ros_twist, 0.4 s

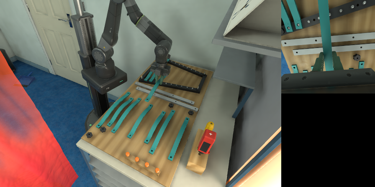R 506 113 114, 0 0 -100, 95 30 0, 21. Base. Camera 1010 -538 745, -53 52 -67, 69 72 1

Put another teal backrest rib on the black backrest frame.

twist: {linear: {x: -0.121, y: 0.207, z: 0.000}, angular: {x: 0.00, y: 0.00, z: 0.00}}
gripper: {position: 0.000}
cmd_vel: {linear: {x: 0.000, y: 0.000}, angular: {z: 0.000}}
